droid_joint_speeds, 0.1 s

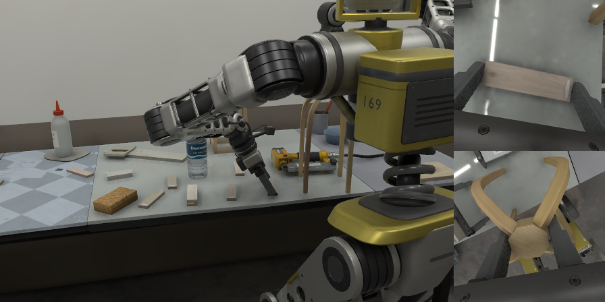R joints 116 38 -101 125 110 -84 110, 325 -109 279, 0 0 -100, -44 -90 0, 43. L joints 57 33 -85 91 -92 60 120, 391 37 18, -17 -47 -87, -94 35 0, 103. Torso joints 304. Base. Camera -669 630 539, 87 -38 -33, -41 -91 -2

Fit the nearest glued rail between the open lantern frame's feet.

[0.00, 0.00, 0.00, 0.00, 0.00, 0.00, 0.00, 0.69, 0.24, 0.03, 0.03, 0.20, 0.06, 0.31, -0.06, 0.16, -0.001, 0.000, 0.000, 0.00]
